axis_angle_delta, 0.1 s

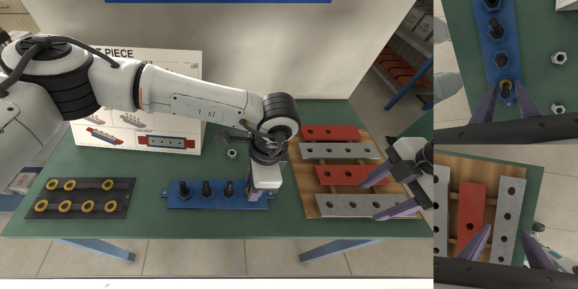R 316 -383 858, 0 0 -100, -100 0 0, 68. L 354 -93 840, 0 0 -100, 100 -1 0, 40. Base. Head 0 53. Camera 145 0 1305, 61 0 -80, 0 -100 0

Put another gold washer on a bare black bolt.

right position: 0.0 0.0 0.0
left position: 0.0 0.3 3.6; rotation: 0.96 0.24 -0.15 0.1
base: 0.0 0.0 0.0
